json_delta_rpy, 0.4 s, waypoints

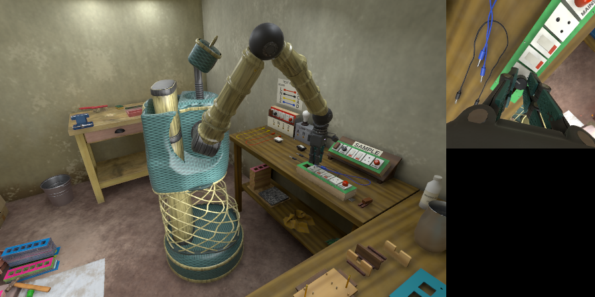R 612 -248 845, 0 0 -100, -71 -70 0, 22. Base. Camera 87 -1261 1444, 5 89 -44, 100 -8 -4

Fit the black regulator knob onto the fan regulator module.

{"arm": {"position": {"x": 1.5, "y": 0.2, "z": -9.1}, "rotation": {"roll": 0.0, "pitch": 0.0, "yaw": 5.7}, "grip": 0.08}}
